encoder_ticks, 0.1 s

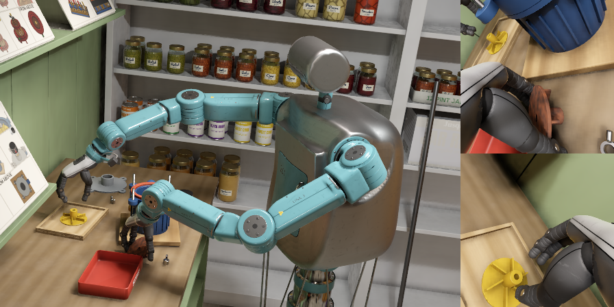R joints 91 30 -104 52 74 -43 37, 698 -290 943, 0 0 -100, 100 -7 0, 42, tips 15 18 124, 23 75 126, 7 75 125. L joints 60 2 -54 64 51 -69 -17, 543 -42 885, -4 9 -99, -46 88 10, 76, tips 16 0 126, 21 -95 127, 4 -88 126. Torso joints 336. Base. Camera 861 1459 1760, -33 -88 -35, -94 31 9
3088,2390,868,2635,2895,1559,2473,42,15,18,124,23,75,126,7,75,125,2728,2070,1428,2776,2631,1268,1851,76,16,0,126,21,-95,127,4,-88,126,336,0,0,2048

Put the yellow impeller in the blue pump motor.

3088,2390,869,2635,2895,1559,2473,41,15,19,125,23,75,126,7,75,126,2732,2072,1429,2789,2630,1256,1861,60,15,-19,127,21,-85,129,5,-76,124,336,0,0,2048
